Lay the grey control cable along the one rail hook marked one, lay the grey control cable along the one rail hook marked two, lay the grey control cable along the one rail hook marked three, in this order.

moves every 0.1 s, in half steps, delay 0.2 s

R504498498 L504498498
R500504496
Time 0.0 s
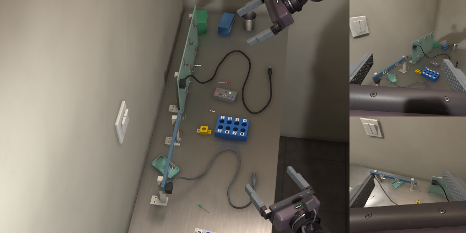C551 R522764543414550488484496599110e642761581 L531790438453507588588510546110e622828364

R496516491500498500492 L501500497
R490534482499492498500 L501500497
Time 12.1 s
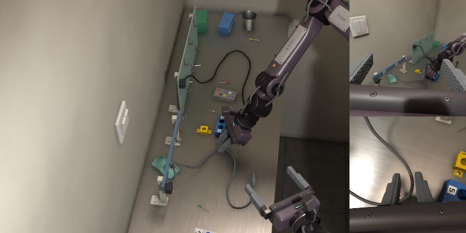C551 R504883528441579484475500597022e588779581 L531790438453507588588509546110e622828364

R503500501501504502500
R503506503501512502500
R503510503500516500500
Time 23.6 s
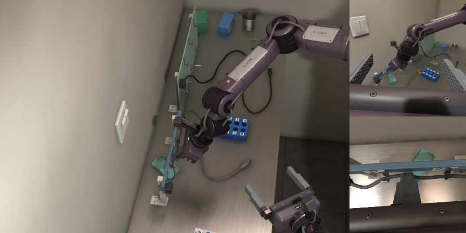C551 R469862504443582508513499599000e555783556 L531790437453507588588509546110e623828364

R502516504
R502512506
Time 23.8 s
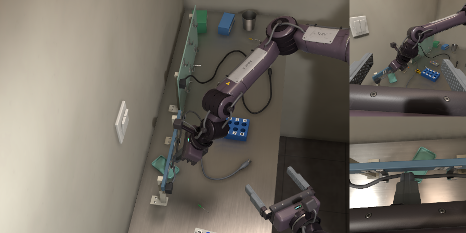C551 R469864504443582508513500599000e555784556 L531790437453507588588509546110e623827364

hold
R502502504
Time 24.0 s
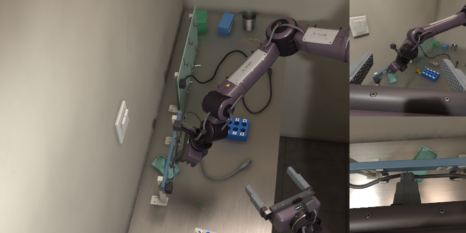C551 R469865503443582508513500599000e555784555 L531790437453507588588509546110e623827364

hold
R503500503
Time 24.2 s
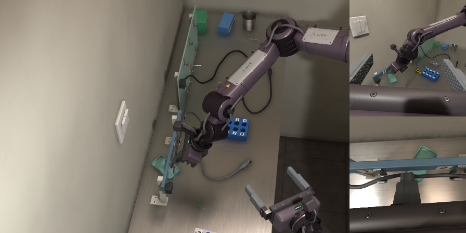C551 R469866504443582508513500599000e555784555 L531790437453507588588509546110e623828364

R510490502
R516478502
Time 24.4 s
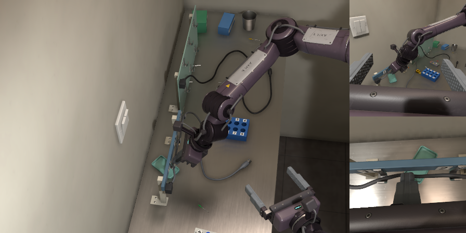C551 R469866504443582508513500599000e555784555 L531790437453507588588509546110e623828364

R522466502
R531456502499500503515
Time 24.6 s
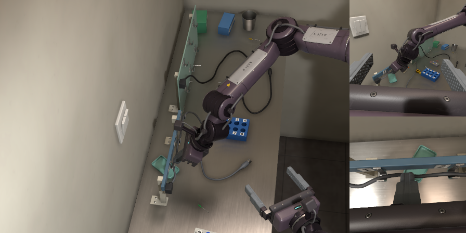C551 R470865504443582508513499599000e555784556 L531790437453507588588509546110e623828364

R545452509500496504500
R560452518500492506538
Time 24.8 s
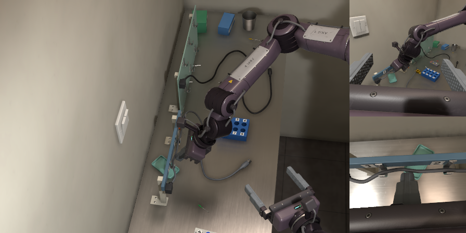C551 R472861504443582508513500599000e556783558 L531790438454507588588509546110e623828364

R571454531501490508500
R580456540501486508540
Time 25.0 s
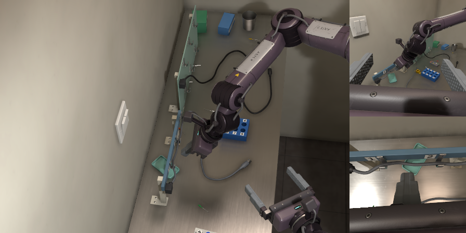C551 R478855505441580507511500599000e559781562 L531790437454507588588509546110e623828364

R579460543501484508540
R569466541499486507540
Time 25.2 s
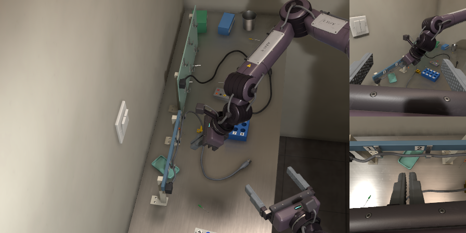C551 R486850509438578504507500600012e566779569 L531790437454507588588509546110e623828364

R552478530500488504533
R531486517501492502500
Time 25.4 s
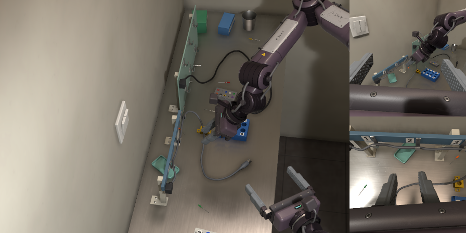C551 R494846514435576501501500600041e576775576 L531789438454507588588510546110e623828364

R513492505
hold
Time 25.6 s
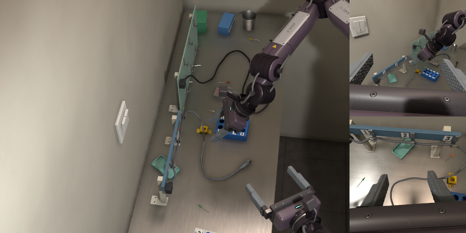C551 R499844517434575498497500600066e584772581 L531789438453507588588510546110e623828364

hold
hold
